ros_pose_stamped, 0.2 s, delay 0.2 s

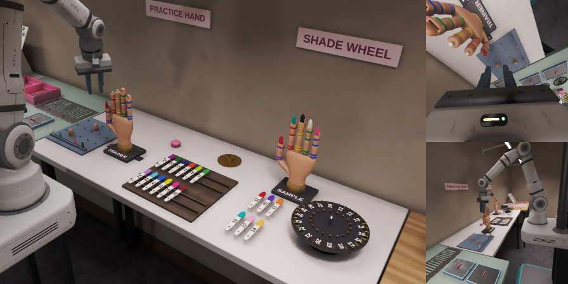R 484 170 1025, 8 14 -99, -88 48 -1, 27. Base. Camera -358 -896 1558, 72 49 -49, 58 -82 4
pose: {position: {x: 0.4841, y: 0.1700, z: 1.0249}, orientation: {x: -0.508, y: 0.858, z: 0.038, w: 0.072}}
gripper: {position: 0.0266}
base: {forward: 0.0000, left: 0.0000, turn_left: 0.000}

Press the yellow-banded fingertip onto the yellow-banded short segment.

pose: {position: {x: 0.4703, y: 0.2488, z: 0.9387}, orientation: {x: -0.290, y: 0.956, z: 0.007, w: 0.032}}
base: {forward: 0.0001, left: 0.0000, turn_left: 0.000}
